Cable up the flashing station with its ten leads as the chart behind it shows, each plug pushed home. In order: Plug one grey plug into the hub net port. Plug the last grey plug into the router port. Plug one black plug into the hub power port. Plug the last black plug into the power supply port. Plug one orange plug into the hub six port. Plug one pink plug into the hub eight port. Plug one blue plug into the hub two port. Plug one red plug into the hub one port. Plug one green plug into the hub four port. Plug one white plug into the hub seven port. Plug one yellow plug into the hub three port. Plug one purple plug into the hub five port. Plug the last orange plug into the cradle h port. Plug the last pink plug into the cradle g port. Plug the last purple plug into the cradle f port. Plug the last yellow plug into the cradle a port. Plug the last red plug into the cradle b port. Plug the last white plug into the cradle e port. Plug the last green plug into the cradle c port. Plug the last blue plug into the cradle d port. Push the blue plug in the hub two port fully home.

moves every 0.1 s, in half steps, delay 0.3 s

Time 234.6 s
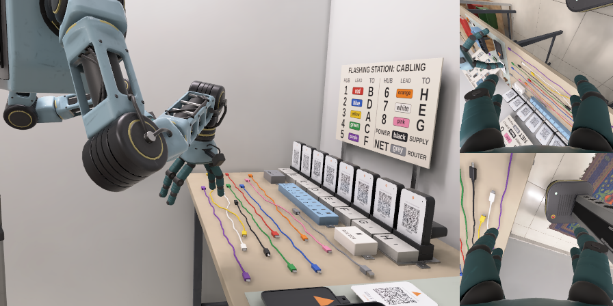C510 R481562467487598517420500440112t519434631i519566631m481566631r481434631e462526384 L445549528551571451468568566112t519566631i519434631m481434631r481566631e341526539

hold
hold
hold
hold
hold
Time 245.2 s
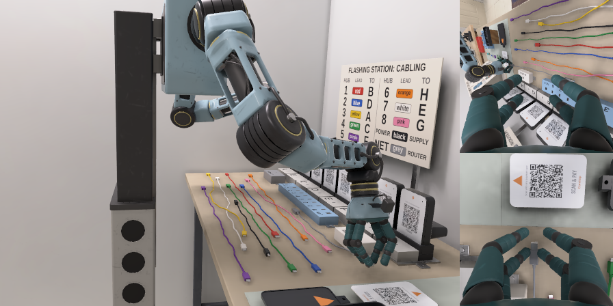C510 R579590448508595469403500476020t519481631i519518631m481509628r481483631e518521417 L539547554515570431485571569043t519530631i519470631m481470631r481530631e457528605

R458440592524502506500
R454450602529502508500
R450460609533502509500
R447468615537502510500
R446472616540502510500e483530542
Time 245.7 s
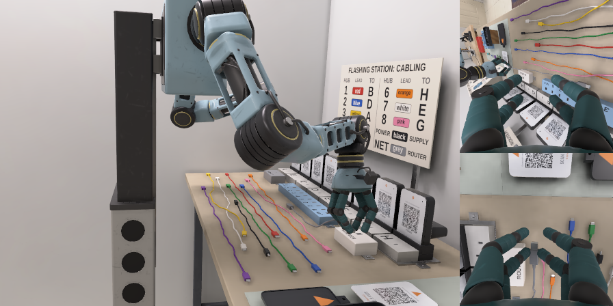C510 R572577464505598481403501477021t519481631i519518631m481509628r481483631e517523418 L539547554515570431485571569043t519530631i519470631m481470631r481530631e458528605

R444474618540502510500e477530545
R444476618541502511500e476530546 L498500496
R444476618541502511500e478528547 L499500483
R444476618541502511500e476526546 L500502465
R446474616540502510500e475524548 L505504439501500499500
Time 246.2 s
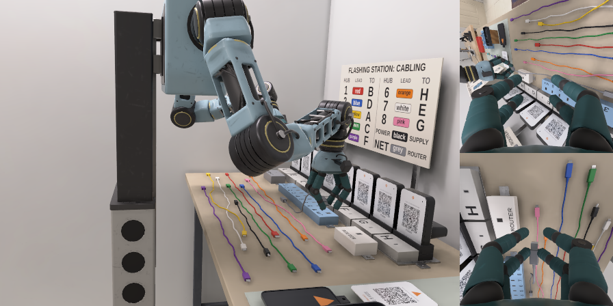C510 R562571488499600506402501478021t519481631i519518631m481509628r481483631e515528425 L539547554515571431485571569043t519530631i519470631m481470631r481530631e458528605

R449474613538502509500e473522546 L507510422
R455478595534500507500e476518538 L512514423
R466484572527500506500e480514528 L514518439
R479490543 L513518460500500500500
L511514477
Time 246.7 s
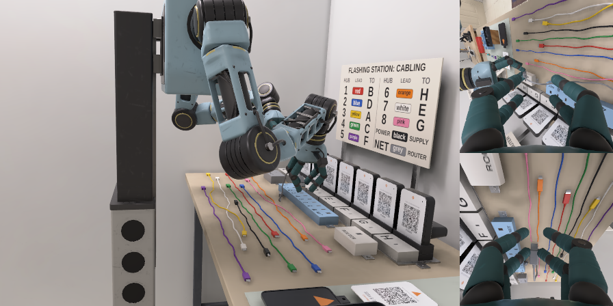C510 R551566512493594532402500479021t519481631i519518631m481509628r481483631e511533435 L540549544515571431485571569043t519530631i519470631m481470631r481530631e460530602

L507508487
R497500500503500500500 L503504494
hold
hold
hold
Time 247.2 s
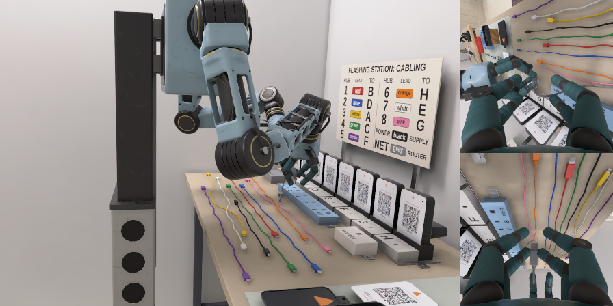C510 R548565520491591541402499479021t519481631i519518631m481509628r481483631e508535439 L542552538515571431485570569043t519530631i519470631m481470631r481530631e463532598

hold
hold
hold
hold
hold
hold
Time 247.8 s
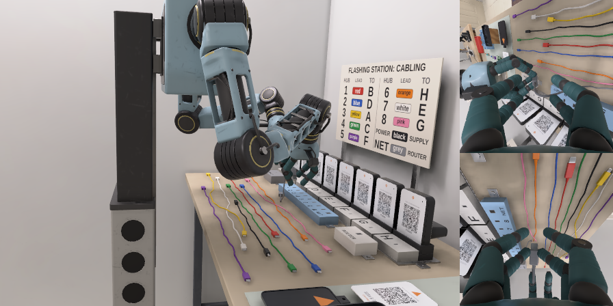C510 R548565520491590542402500479021t519481631i519518631m481509628r481483631e508535438 L543552538515571431485571569043t519530631i519470631m481470631r481530631e464532598

Lr500499501
hold
hold
Lr500499500
Lt500497500i500502500m500502500r500496500
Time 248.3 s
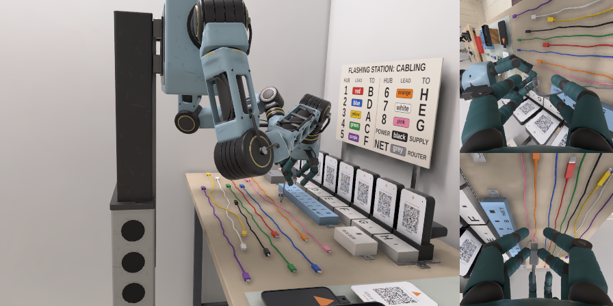C510 R548565520491590542402500479021t519481631i519518631m481509628r481483631e508535438 L543552538515571431485570569043t519530631i519470631m481470631r481530631e464532598

L500502494500498503500t500495500i500505500m500505500r500493499
L502508489500496506500t500495500
L508518477500494511500t500495500i500505500m500505500r500494499
L513528468502490516500t500495500i500505500m500505500r500494500
L514532461502490518500t500495500
L510530463502490518500t500495500i500504500m500504500r500495500
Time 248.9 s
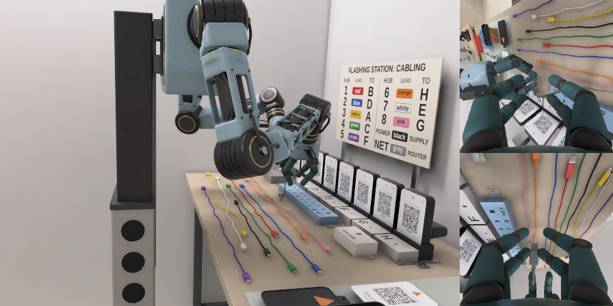C510 R548565520491591542402500479021t519481631i519518631m481509628r481483631e508535438 L543553537515571431483570569035t519525631i519474631m481474631r481525631e464532597

L500522467502492513500t500495500i500504500m500504500r500494500
L491516475t500495500i500504500m500504500r500494500
L485510481t500495500i500504500m500504500r500494500
L485506486t500495500i500504501m500504501r500494500
L488504489t500495500i500503501m500504501r500494500
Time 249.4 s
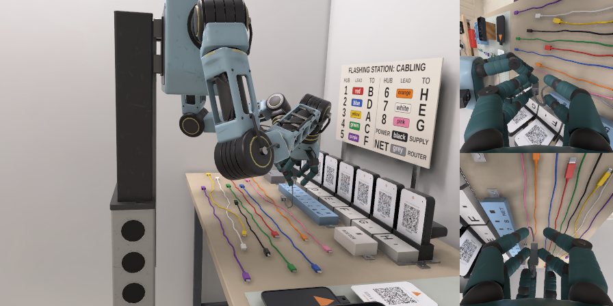C510 R548565520491590542402500479021t519481631i519518631m481509628r481483631e508535438 L545558530510573433471567569021t519518631i519480631m481480631r481519631e469534592

L493504493t500495500i500503501m500505500r500494499
R500496503 Lt500495500i500503501m500506500r500493500
Lt500495500i500503501m500501499r500493499
Lt500495500i500503501r500493499
L499500499500500500500t500494500i500504501r500497499
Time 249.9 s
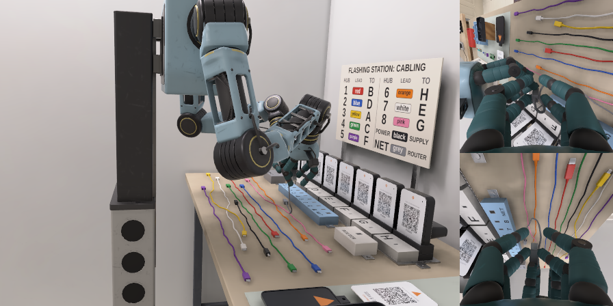C510 R548565519491590542402500479021t519481631i519518631m481509628r481483631e508535438 L543560528511574433470567568005t519510631i519489630m481485632r481514632e467535591

Lt500494500i500504501
Li500505500m500501500
Lt500495499i500506499
Li500508499
Lt500491496i500510495m500509497r500488495
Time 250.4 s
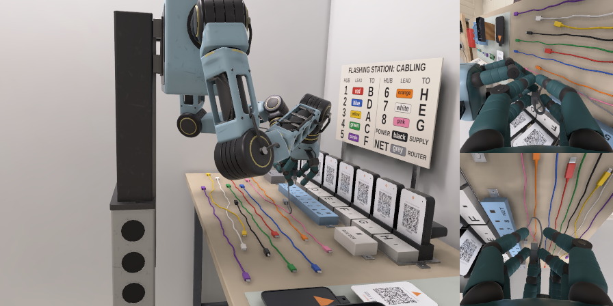C510 R548565520491590542402500479021t519481631i519518631m481508628r481483631e508535438 L543560528510574433470566569000t519505632i519492632m481484631r481513633e467535591

Lt500482490i500524486m500523490r500474487
Lt500472482i500536473m500535478r500462475
Lt500469477i500541465m500540471r500458468
Lt500470478i500541466
Lr500460469
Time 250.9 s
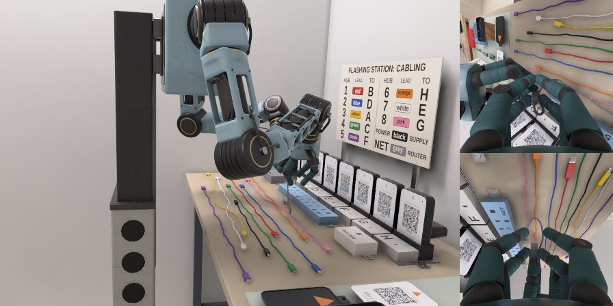C510 R548565520491590542402500479021t519481631i519518631m481508628r481482631e508535438 L543560528510574433470566569000t519504632i519493632m481486631r481510631e467535591

Lt500471479m500539472
hold
R497500500
hold
Rm500491496r500510497
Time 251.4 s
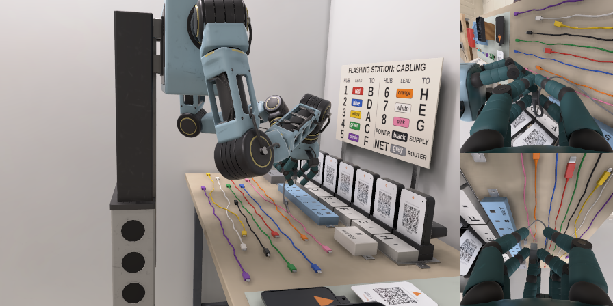C510 R548564520491590542402500479021t519481631i519518631m481508628r481482631e508535438 L543560528511574433470566569000t519502632i519493632m481487631r481508631e467535591

Rm500498499r500502499
Rt500498500i500502500m500502500r500498500
Rt500496500i500504500m500504500r500497500
Rt500493500i500507500m500510501r500494500
Rt500493500i500508500m500518502r500491499
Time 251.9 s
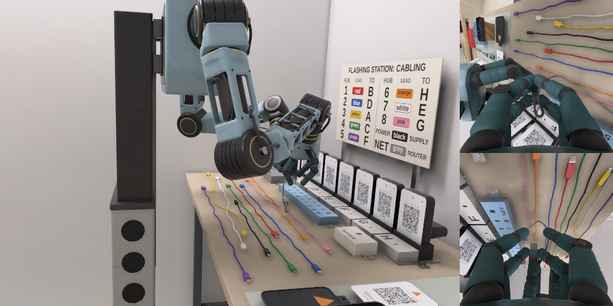C510 R548565520491590542402500479021t519481631i519518631m481508628r481481631e508535438 L543560528510574433470566569000t519502632i519494632m481487631r481508631e467535591

Rm500522503r500493500
Rm500522503r500497500
Rm500520502
Rm500517502
Rm500512501
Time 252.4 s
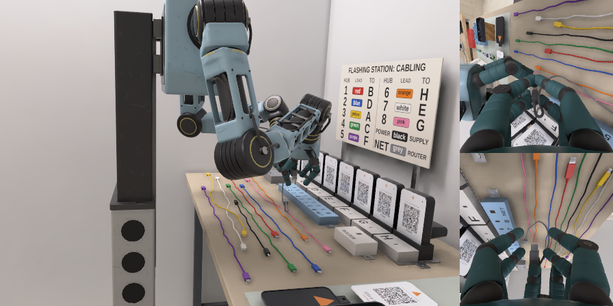C510 R548565520491590542402500479037t519473631i519526631m481520629r481473631e508535438 L543560528510574433470566569000t519503632i519494632m481487631r481508631e467535591

Rm500508501
Rm500504501
Rm500500501
R499498499m500496500
R500494492m500494500
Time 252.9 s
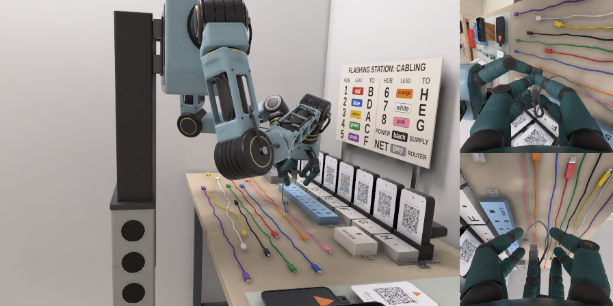C510 R548565520491590542402500479039t519473631i519527631m481538631r481473631e508535438 L543560528510574433470567569000t519503632i519494632m481487631r481508631e467535591

R501488484m500492500
R505478474m500491499
R509474464500504500500m500491499 L499500499503500500500
R515480454500510500500 L504500498507502501500
R521494448503518500500 L513500501516504501500
R531514444504530498500m500499500e465494464 L526500502527506503500
